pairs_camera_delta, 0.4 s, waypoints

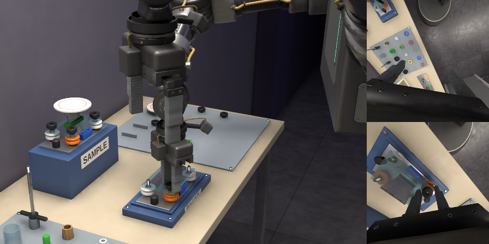R -28 144 1298, -1 91 41, 55 34 -76, 32. L -44 -4 816, -1 91 41, 49 36 -79, 110. Camera 728, 1 -91 -41

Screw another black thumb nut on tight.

R: position x=+0 y=-24 z=-10 rotation rx=+0.0 ry=+0.1 rz=+0.1 | L: position x=+0 y=+0 z=+0
